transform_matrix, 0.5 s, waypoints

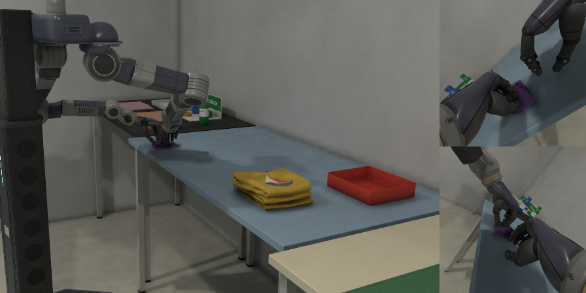R 511 105 48, 21 36 -91, 46 78 42, 20, tips 15 29 124, 21 64 125, 4 65 125, -13 65 122, -28 67 109. L 532 210 30, 37 -10 -92, -89 24 -38, 6, tips 15 -36 125, 21 -57 126, 4 -57 126, -13 -58 122, -28 -60 109. Base. Camera -599 -1622 564, 61 75 -25, 78 -63 2
right matrix: -0.860 0.464 0.213 0.511 0.511 0.779 0.363 0.105 0.003 0.421 -0.907 0.048; gripper: 0.020; thumb: 0.015 0.029 0.124; index: 0.021 0.064 0.125; middle: 0.004 0.065 0.125; ring: -0.013 0.065 0.122; little: -0.028 0.067 0.109
left matrix: -0.264 -0.891 0.369 0.532 -0.965 0.244 -0.100 0.210 -0.001 -0.383 -0.924 0.030; gripper: 0.006; thumb: 0.015 -0.036 0.125; index: 0.021 -0.057 0.126; middle: 0.004 -0.057 0.126; ring: -0.013 -0.058 0.122; little: -0.028 -0.060 0.109
base: 0.000 0.000 0.000

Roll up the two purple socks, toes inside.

right matrix: -0.856 0.471 0.215 0.512 0.518 0.775 0.362 0.105 0.003 0.421 -0.907 0.048; gripper: 0.021; thumb: 0.015 0.028 0.124; index: 0.021 0.065 0.126; middle: 0.004 0.065 0.126; ring: -0.013 0.065 0.121; little: -0.028 0.066 0.110
left matrix: -0.258 -0.966 0.028 0.534 -0.966 0.258 -0.002 0.210 -0.006 -0.028 -1.000 0.028; gripper: 0.007; thumb: 0.016 -0.035 0.124; middle: 0.004 -0.057 0.125; ring: -0.012 -0.058 0.122; little: -0.027 -0.060 0.109
base: 0.000 0.000 -0.001
